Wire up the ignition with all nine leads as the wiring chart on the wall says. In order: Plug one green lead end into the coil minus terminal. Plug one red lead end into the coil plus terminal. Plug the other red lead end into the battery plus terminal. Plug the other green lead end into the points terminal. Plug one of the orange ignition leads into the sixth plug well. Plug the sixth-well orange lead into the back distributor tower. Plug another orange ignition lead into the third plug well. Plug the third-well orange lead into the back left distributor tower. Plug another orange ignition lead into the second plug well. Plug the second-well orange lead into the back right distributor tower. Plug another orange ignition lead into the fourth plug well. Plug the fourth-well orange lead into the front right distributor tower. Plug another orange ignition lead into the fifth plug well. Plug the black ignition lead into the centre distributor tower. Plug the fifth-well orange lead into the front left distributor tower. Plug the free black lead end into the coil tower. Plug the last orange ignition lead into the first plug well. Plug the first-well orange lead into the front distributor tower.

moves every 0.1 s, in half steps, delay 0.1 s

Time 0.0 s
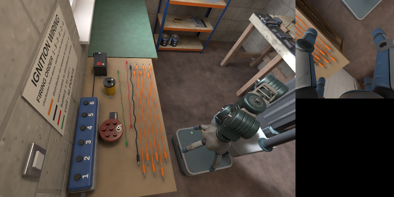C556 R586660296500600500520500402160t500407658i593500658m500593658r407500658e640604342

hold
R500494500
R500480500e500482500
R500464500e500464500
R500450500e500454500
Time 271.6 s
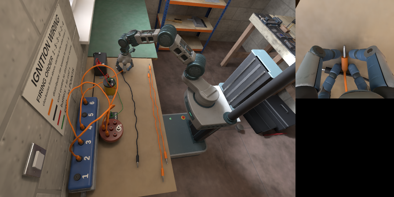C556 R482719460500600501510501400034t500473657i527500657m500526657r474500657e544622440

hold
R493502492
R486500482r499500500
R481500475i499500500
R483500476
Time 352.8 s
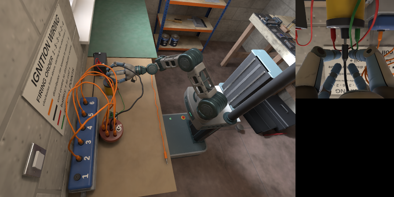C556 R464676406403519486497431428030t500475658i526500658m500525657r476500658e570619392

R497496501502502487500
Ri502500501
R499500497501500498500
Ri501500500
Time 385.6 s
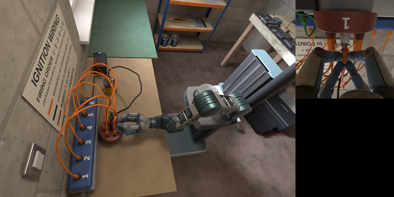C556 R488685328401490486517431429014t500481655i520500656m500514657r486500657e583630334

R500504500
hold
hold
R500500500t500516492i474500485m500473482r528500482
R500498500t500508496i485500493m500487491r513500491
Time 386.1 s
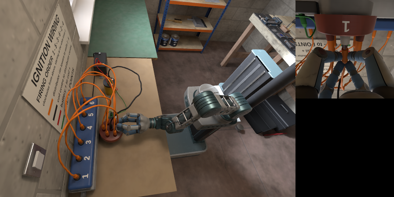C556 R488685328401490486517431429014t500481655i520500656m500514657r486500657e583630334

Rt500498501i499500500m500504499r496500499
R500498500501500498500t500495502i504500502m500510501r490500501
R500496500501500494500t500495502i504500501m500511501r489500501
R497496501501500489500t500496501i504500501
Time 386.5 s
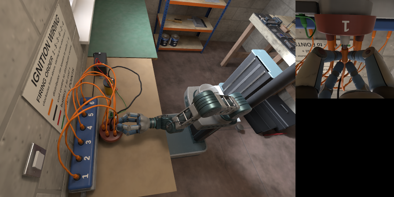C556 R488685328401491486516431429024t500477657i523500657m500520657r480500657e583627334

R497496501500500487500m500503501r497500500
R497496501500500487500t500500501i501500500
R500494500501500485500t500501500i499500500
R500496500502500486500i499500500
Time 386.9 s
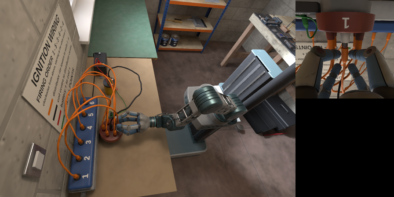C556 R488684328401501487509430429032t500474658i526500658m500525658r475500657e578618333

R500496500502500486500
R500496500501500485500
R497494501500500487500
R497496501502500487500
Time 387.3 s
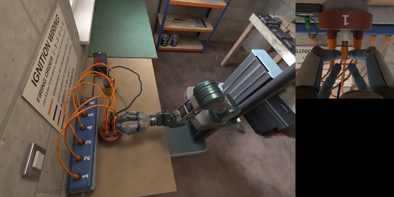C556 R488683328401511487501430428031t500475658i525500658m500525658r475500657e576609334

R500496500501498485500
R500496500501498485500
R496496503501500485500
R500496500502500487500
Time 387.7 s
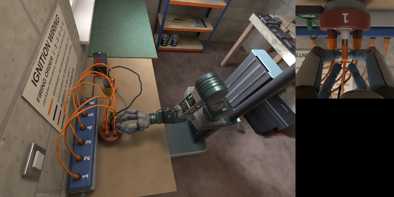C556 R488683328403521487495431428031t500475658i525500658m500525658r475500657e576602337

R501496498502500492500
R500498500
hold
hold
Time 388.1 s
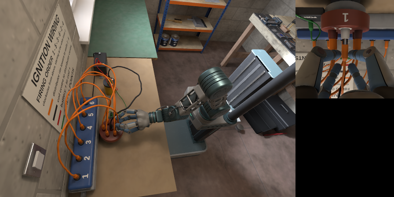C556 R488683328404526487491432427031t500475658i525500658m500525658r475500657e577600339

Rt500505500i495500500m500494500r505500500
hold
Rt500506500i494500500m500494500r505500500
Rt500500499i500500499m500494499r505500500
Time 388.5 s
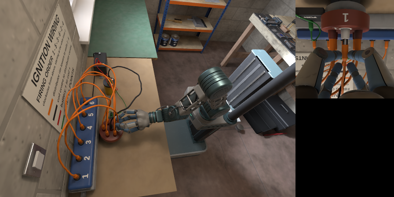C556 R488683328404526487491432427022t500479658i522500658m500519658r479500657e577600339

Rm500494499r505500500
Rm500494500r505500500
Rm500495500r505500500
Rm500494499r506500499
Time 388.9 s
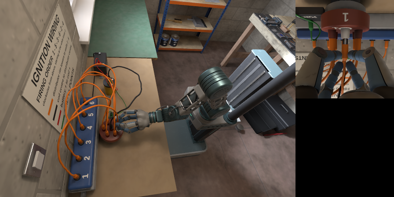C556 R488682328404526487491432427019t500478657i523500657m500516659r483500659e577600339

Rm500498499r507500499
Rm500496498r504500498
Rt500510495i484500492m500480489r519500489
Rt500520489i469500482m500465477r534500477
hold
Rt500513494i478500488m500473483r527500483
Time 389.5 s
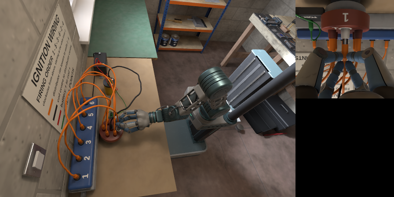C556 R488682328404526487491432427011t500482655i518500655m500512657r486500658e577600339

R500504500t500509496i485500492m500479488r521500488
R500510500t500505499i490500496m500485492r515500492
R497516501499500497500t500501500i496500498m500491495r509500495
R497520501500500496500
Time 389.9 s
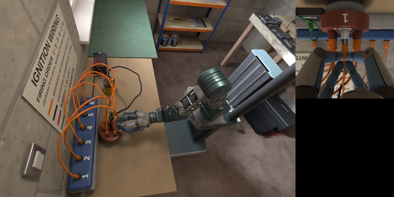C556 R488683328404525487492432427013t500481656i519500656m500513658r485500658e576600338

R497526501
R497530501
R497534501
R499538502
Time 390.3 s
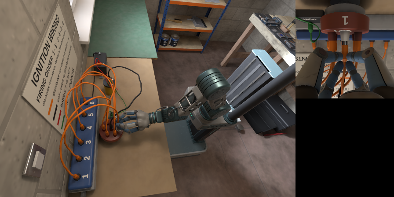C556 R488685328404526487491432427014t500481656i519500655m500514658r485500658e575602338

R496534500
R497534501
R497534501
hold
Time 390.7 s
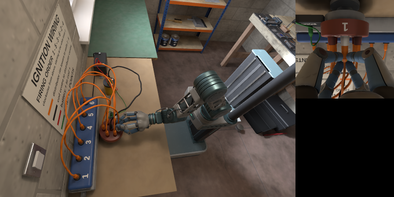C556 R488687328404524487493432427014t500482655i518500655m500515658r485500658e573604336

hold
R499516502i497500499m500489495r510500495
R500502500t500499501i499500500m500494497r505500497
R500500500t500495502i504500502m500504499r496500499
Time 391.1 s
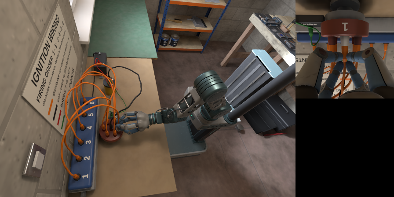C556 R488686328404526487491432427015t500481656i519500655m500515658r485500658e575603337

Rt500493502i507500502m500511500r490500500
R502502501t500493502i507500502m500511500r489500500
R507496503t500495501i507500502
R525488503t500498500i503500501r497500500
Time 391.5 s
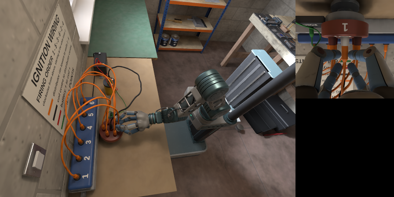C556 R489686328405527487490432427033t500474658i526500658m500525658r474500658e575602338

R547484505501500498500i501500500
R569482504501500494500e577470510
R584480505501500489500t500501500e613466523
R596478495502500481500e649464527
